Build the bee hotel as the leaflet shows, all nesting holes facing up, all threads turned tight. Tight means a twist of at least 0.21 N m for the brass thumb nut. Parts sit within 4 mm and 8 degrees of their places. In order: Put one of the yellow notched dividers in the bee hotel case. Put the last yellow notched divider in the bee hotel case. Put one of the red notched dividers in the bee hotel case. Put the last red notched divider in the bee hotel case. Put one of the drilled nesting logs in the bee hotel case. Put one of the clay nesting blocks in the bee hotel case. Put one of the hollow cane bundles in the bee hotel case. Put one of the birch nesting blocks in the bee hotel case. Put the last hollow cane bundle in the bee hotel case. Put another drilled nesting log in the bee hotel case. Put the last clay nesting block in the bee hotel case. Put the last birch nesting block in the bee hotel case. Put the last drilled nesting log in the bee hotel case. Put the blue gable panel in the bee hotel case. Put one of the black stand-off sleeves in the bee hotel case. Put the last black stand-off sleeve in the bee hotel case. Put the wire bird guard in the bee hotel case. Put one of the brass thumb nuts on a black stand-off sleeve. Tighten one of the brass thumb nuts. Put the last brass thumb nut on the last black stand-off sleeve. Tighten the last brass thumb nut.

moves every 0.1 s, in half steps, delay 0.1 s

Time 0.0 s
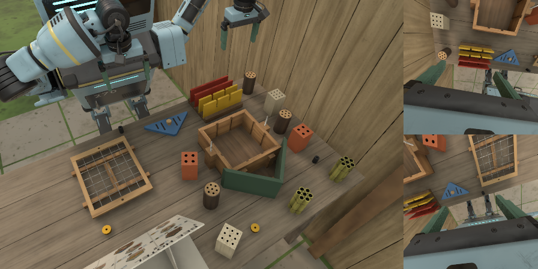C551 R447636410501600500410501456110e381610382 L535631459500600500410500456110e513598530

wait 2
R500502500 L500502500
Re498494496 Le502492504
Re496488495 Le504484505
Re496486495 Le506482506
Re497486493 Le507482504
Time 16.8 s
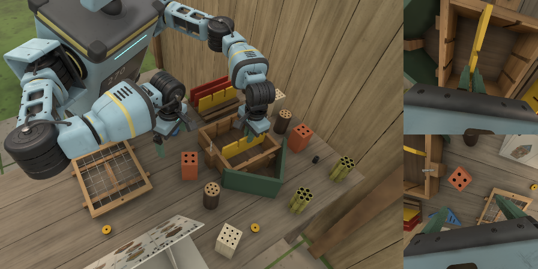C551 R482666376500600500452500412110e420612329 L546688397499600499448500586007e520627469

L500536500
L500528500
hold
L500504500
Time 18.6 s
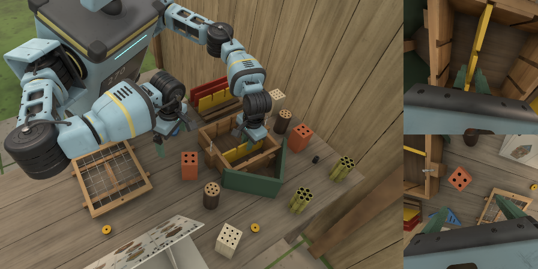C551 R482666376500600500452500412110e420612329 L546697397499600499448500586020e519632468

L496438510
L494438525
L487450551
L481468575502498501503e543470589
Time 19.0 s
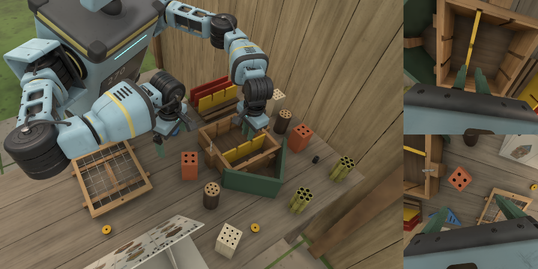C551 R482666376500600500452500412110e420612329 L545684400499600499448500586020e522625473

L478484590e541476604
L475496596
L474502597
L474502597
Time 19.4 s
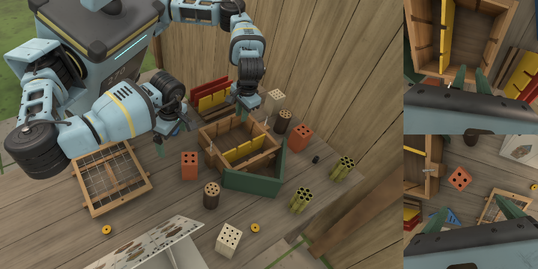C551 R482666376500600500452500412110e420612329 L540680417499600499448500585023e531621494

L474502597
L475502596e506494596
L475502596499498502500e500496594
R500500500 L474502597499498502503e493498597
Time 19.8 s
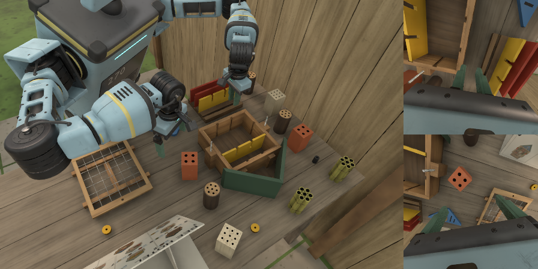C551 R482666376500600500452500412110e420612329 L535680438499600499448500585023e534620516

L475500596
L476502591
L478502576
L484502556
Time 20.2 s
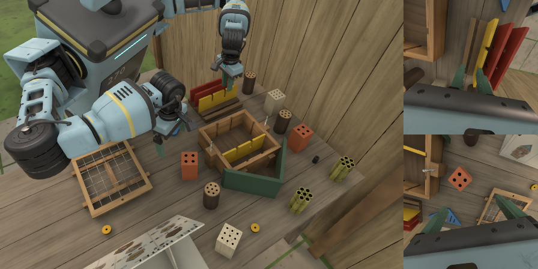C551 R482666376500600500452500412110e420612329 L529680461499600498447501585026e532620537

L494500529
L499500509
hold
hold
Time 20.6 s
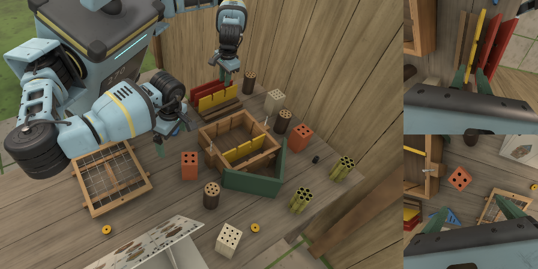C551 R482666376500600500452500412110e420612329 L527680467499600499447500585026e529621544

L492520495
L483542489502500501500
L486550491
L493546496e504514490
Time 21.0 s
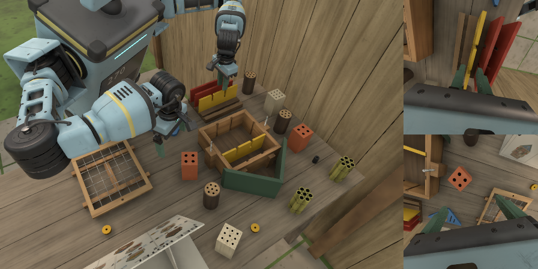C551 R482666376500600500452500412110e420612329 L525686465498600500447499585026e530623542

L498542499
L500538500
L500524500
hold
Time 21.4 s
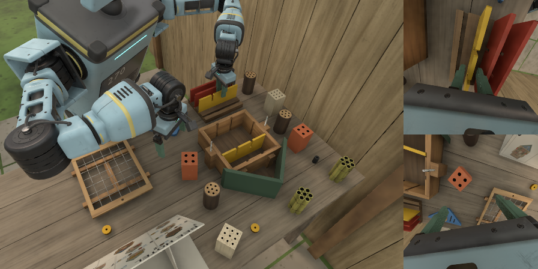C551 R482666376500600500452500412110e420612329 L525694465498600500447499585026e531626541

hold
L500498500500500500474
hold
hold
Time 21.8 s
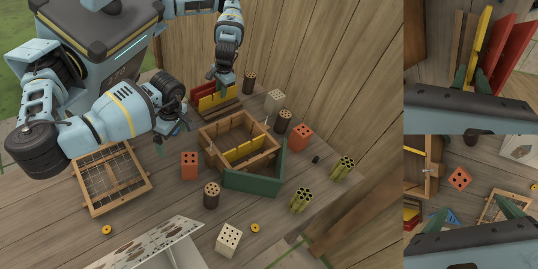C551 R482666376500600500452500412110e420612329 L524695465498600500447499585017e531627541

hold
hold
hold
L500476500
L500452500
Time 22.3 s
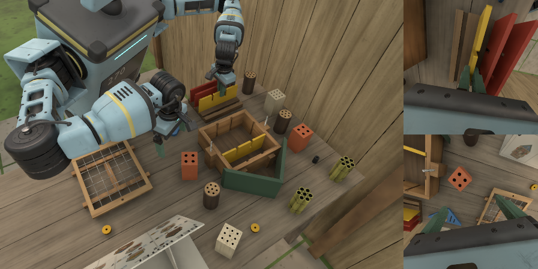C551 R482666376500600500452500412110e420612329 L525695465498600500447499585007e531627541

L500438500
L499436502
L499434502e496464502
L500436496
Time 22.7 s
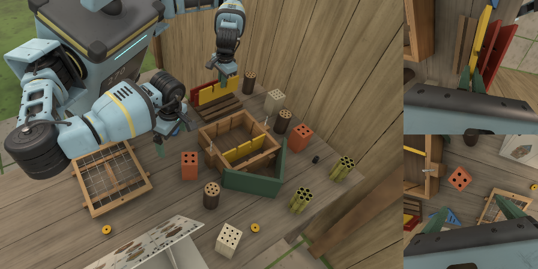C551 R482666376500600500452500412110e420612329 L525681465498600500447499585007e530622542

L506440475
L511452453499500502500
L517472428498502503500
L522492410
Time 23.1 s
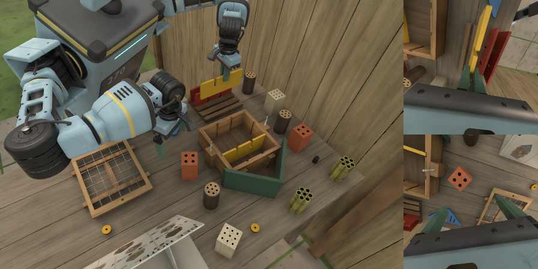C551 R482666376500600500452500412110e420612329 L526669458497600499447500585007e531615537

L522504401498500503500
L522508401496500502500e507500407
L522510401e500500406
L524508402497502501500e495502407
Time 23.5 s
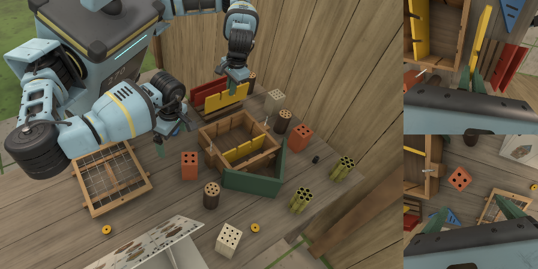C551 R482666376500600500452500412110e420612329 L531670437495600498448499585007e534615517

L523508403496502502500
L523510408
L519508425497500501500
L514504445497500501500
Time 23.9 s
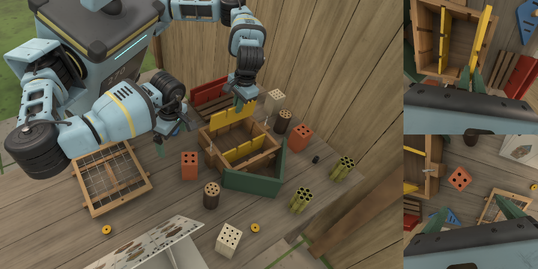C551 R482666376500600500452500412110e420612329 L536672416493600497449499586007e531617497

L508502472
L503502492
hold
hold
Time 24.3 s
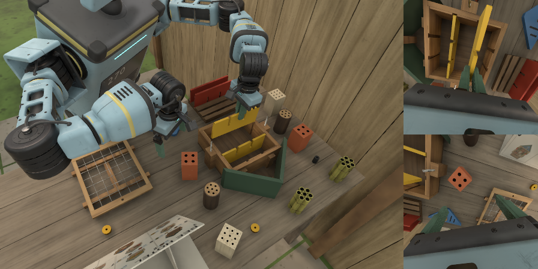C551 R482666376500600500452500412110e420612329 L537673411492600496449500586007e529618489

L502508501
L503516499
L503518499
L500514500
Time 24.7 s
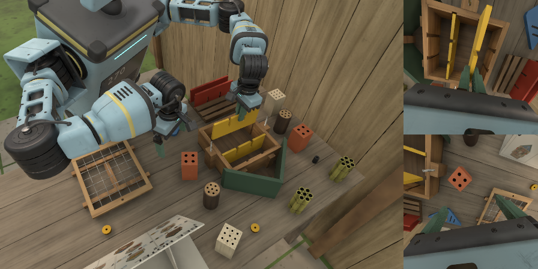C551 R482666376500600500452500412110e420612329 L538675411493600495448500586007e529619489

L501514503
L503516502
L503518502
L502518501
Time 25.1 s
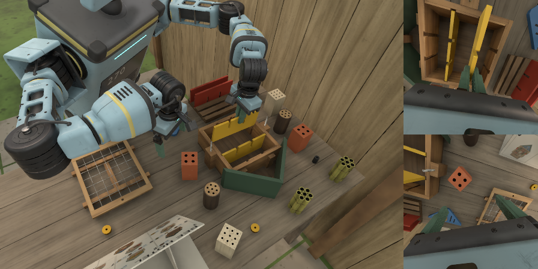C551 R482666376500600500452500412110e420612329 L538678411492600496448500586007e530621489

L498524499503500495500
L495534497506500490500e495502485
L497542498505500492500e496506488
L498544499503500495500
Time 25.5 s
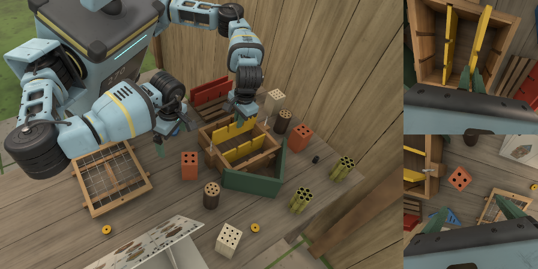C551 R482666376500600500452500412110e420612329 L537685411497600498449500586007e529623488

L498548499
L498546499
L500536500
L500526500
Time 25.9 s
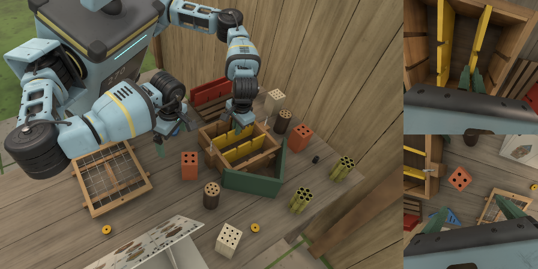C551 R482666376500600500452500412110e420612329 L537695411498600500448499586007e529627487

hold
L500506500
hold
hold
L500500500
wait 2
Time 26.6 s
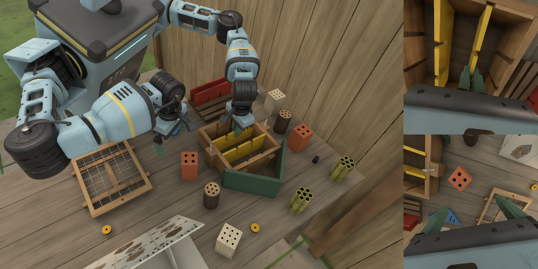C551 R482666376500600500452500412110e420612329 L537696411498600499448500586007e529629486

hold
L500500500500500500513
hold
hold
hold
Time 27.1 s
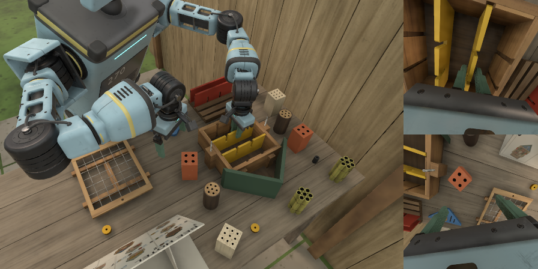C551 R482666376500600500452500412110e420612329 L537696411498600499448500586020e529629486

hold
hold
hold
L500478500
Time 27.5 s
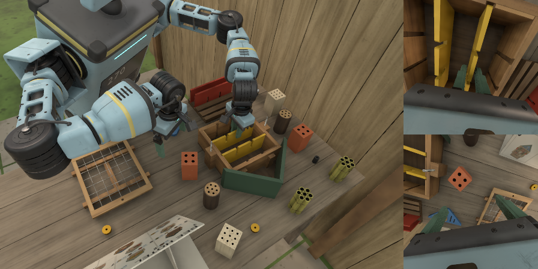C551 R482666376500600500452500412110e420612329 L537696411498600500448500586020e529629486

L499454502
L497438512
L494438529
L486452560e517468563
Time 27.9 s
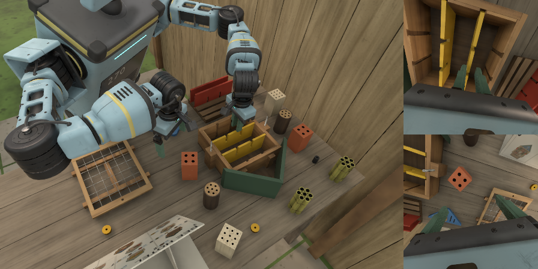C551 R482666376500600500452500412110e420612329 L537688412498600499448500586020e529625488

L479470586500500500503e521474591
L478486599e518486599
L476498601e511492602
L476500601
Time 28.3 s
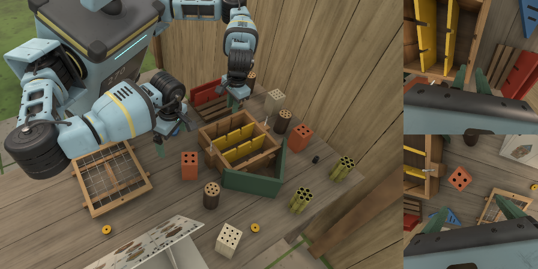C551 R482666376500600500452500412110e420612329 L532680431499600499448500586023e533620505

L476502601500498500500
L476504601
L476502601501498503503
L476500601
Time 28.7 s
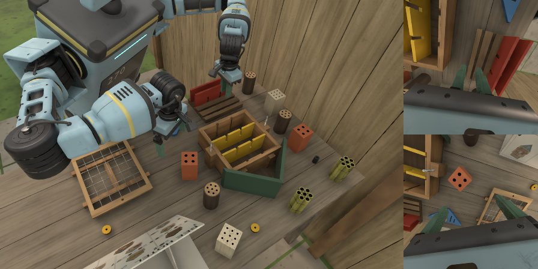C551 R482666376500600500452500412110e420612329 L527680453499600498447501585023e533620528

L478502595502500501500
L481502578
L485500557e478494554
L492500528e488494530
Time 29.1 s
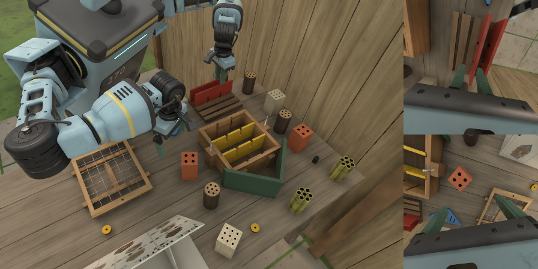C551 R482666376500600500452500412110e420612329 L523680472499600499447501585026e528621548

L497500508
hold
hold
L493522496
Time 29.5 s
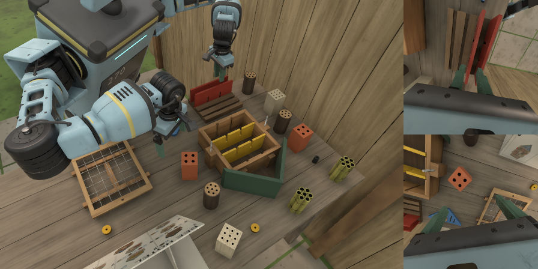C551 R482666376500600500452500412110e420612329 L522680474499600499447500585026e526620551

L486542491
L488548493
L495548497
L498544499
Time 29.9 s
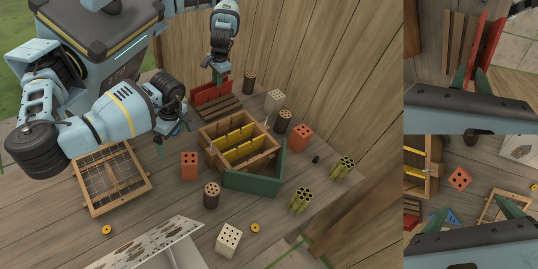C551 R482666376500600500452500412110e420612329 L520689473499600499447500585026e527624549

L500538500
L500522500
hold
L500500500
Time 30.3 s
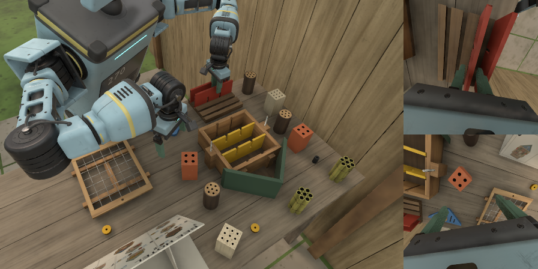C551 R482666376500600500452500412110e420612329 L520695473499600499447500585026e528627549

L500500500500500500474
hold
hold
hold
hold
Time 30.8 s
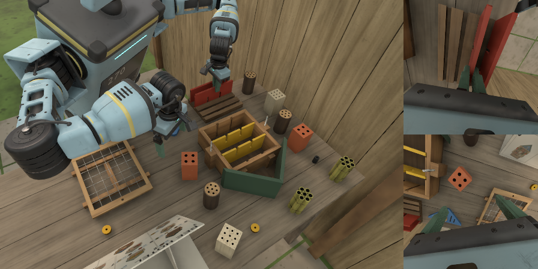C551 R482666376500600500452500412110e420612329 L520695473499600499447500585008e528627549

hold
L500474500
L500448500
L500436500e497466505
L500434500
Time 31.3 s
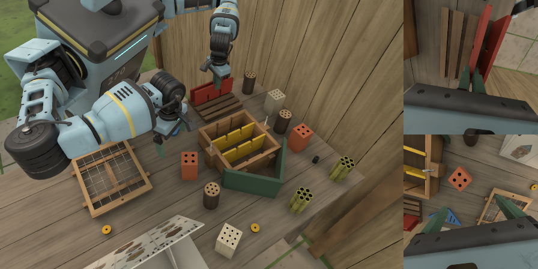C551 R482666376500600500452500412110e420612329 L520690473499600499447500585007e528625549

L500432500
L500436500500498500500
L503446495500486500500
L506460487500476500500
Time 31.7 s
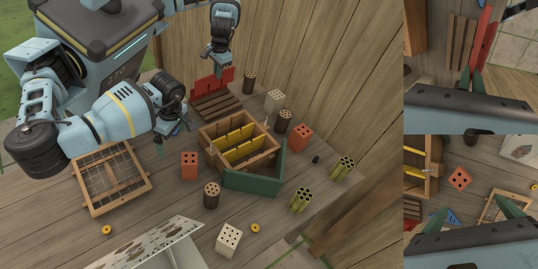C551 R482666376500600500452500412110e420612329 L520675473499600499447500585007e527619550

L509472475500468500500
L512484463499466502500e511482467
L518494452499464502500
L519500448499464502500
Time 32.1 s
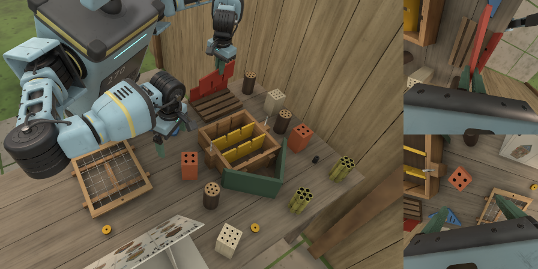C551 R482666376500600500452500412110e420612329 L522669468499600499429500571007e528615545

L520502446497464501500
L521504445497464501500
L521504445498466499500
L521504445498466499500
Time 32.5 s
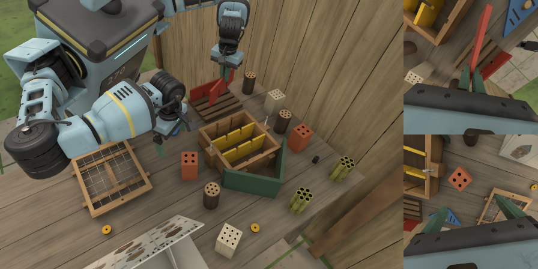C551 R482666376500600500452500412110e420612329 L526669456498600497413499548007e531614534

L521504445497464501500e506494449
L520504446497464501500e504494448
L521502447497464501500e503498450
L521502445497464501500e501498449
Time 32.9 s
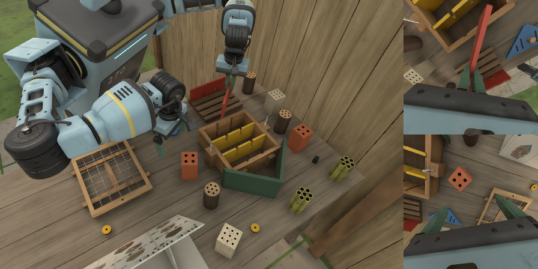C551 R482666376500600500452500412110e420612329 L531670444498600496403499523007e533613522

L521502445498466499500
L521504445498466499500
L521506445497464501500
L522504446497464501500
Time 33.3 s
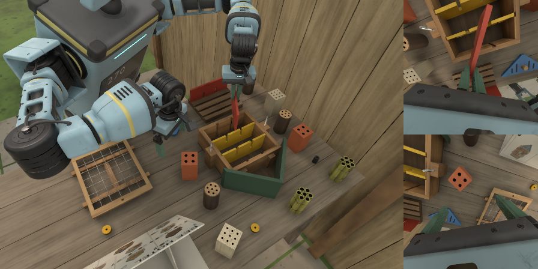C551 R482666376500600500452500412110e420612329 L535671431499600495400499496007e533613511

L522504446498464499500
L521502445497464498500
L520502446497466498500
L520502449498468499500e486500447
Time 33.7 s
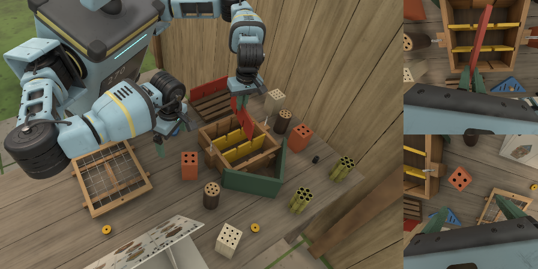C551 R482666376500600500452500412110e420612329 L540672419500600494405498469007e532614499

L516504456498472499500e487498454
L510502469498480499500e490498468
L507500485498490499500
hold
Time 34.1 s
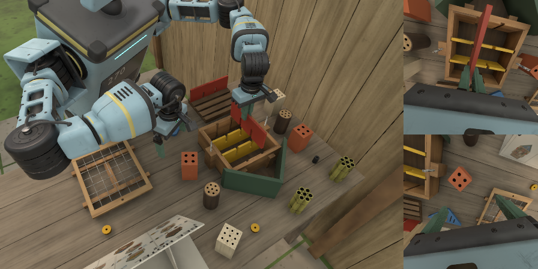C551 R482666376500600500452500412110e420612329 L544673410502600493414498450007e529615489

hold
L500500500
hold
L503504499
L504510500
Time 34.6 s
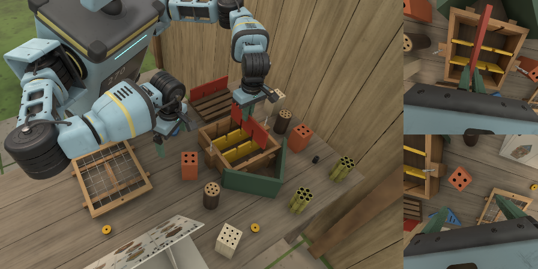C551 R482666376500600500452500412110e420612329 L544673409502600493414498449007e529614489

L503512499502500501500
L500510500
L500510500
L500514500
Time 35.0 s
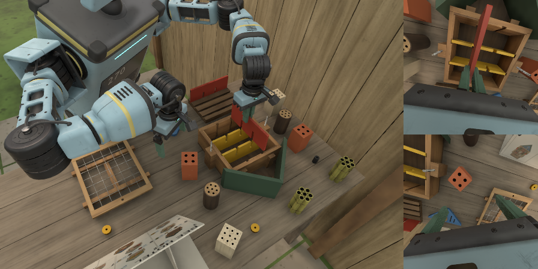C551 R482666376500600500452500412110e420612329 L545675409502600494414498449007e529616488

L499516502
L498516503
L500516504
L499520502
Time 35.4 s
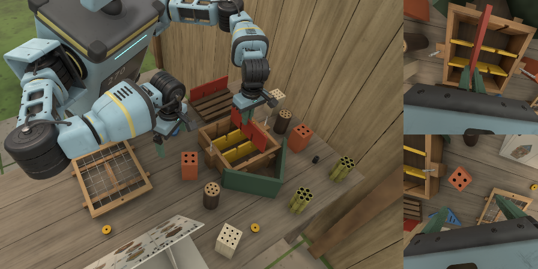C551 R482666376500600500452500412110e420612329 L544678409502600494414498449007e529617488

L502526497505500503500
L504534493510502506500
L503538495508502505500
L501538498503500502500
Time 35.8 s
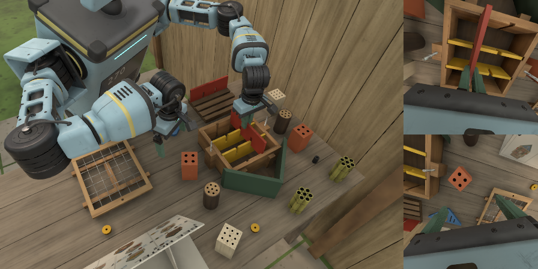C551 R482666376500600500452500412110e420612329 L545684409499600497414498449007e528621485

L502542501
L500548500e499520494
L501542498e497514493
L503530499
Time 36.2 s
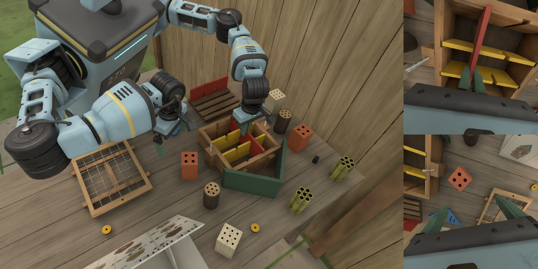C551 R482666376500600500452500412110e420612329 L545693409498600499414498449007e527626483

L502514501
L502506501
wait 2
L500500500
hold
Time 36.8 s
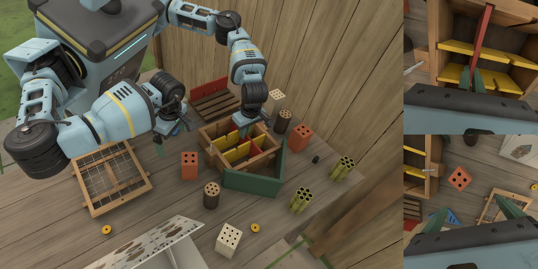C551 R482666376500600500452500412110e420612329 L545697409498600499414498449007e527628482

hold
hold
L502500501500500500513
hold
hold
